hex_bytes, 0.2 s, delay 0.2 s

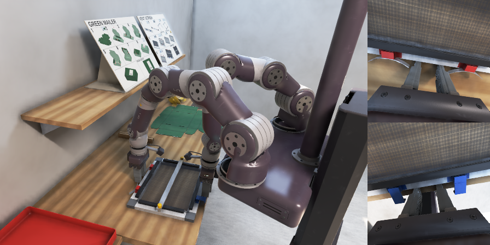R 117 665 760, -1 100 0, 26 0 97, 34. L -156 665 830, 1 100 0, -25 0 -97, 34. Base. Camera 681, 2 44 90, 100 -4 0

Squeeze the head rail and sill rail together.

8408028008148087E5A368308067F7800800800A36800800800
